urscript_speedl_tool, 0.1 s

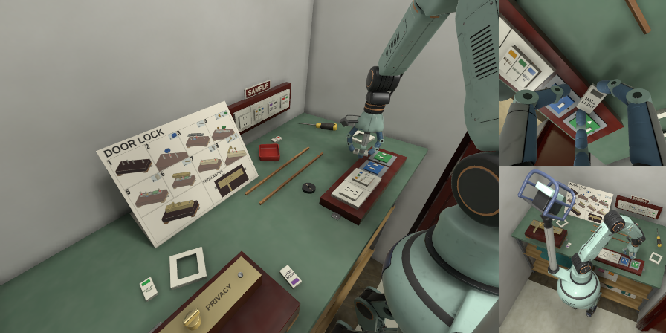R 379 472 690, -6 100 -8, 44 10 89, 49, tips 0 -30 145, 31 15 146, -30 14 146. Base. Camera 547, -4 60 80, 100 6 0

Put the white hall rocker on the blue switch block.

speedl(in_tool([-0.163, -0.074, 0.017, -0.04, 0.13, 0.95]), a=5)
rq_move(195)
set_thumb([0.000, 0.000, 0.000])
set_index([0.000, 0.000, 0.000])
set_middle([0.000, 0.000, 0.000])
set_base([0.000, 0.000, 0.00])
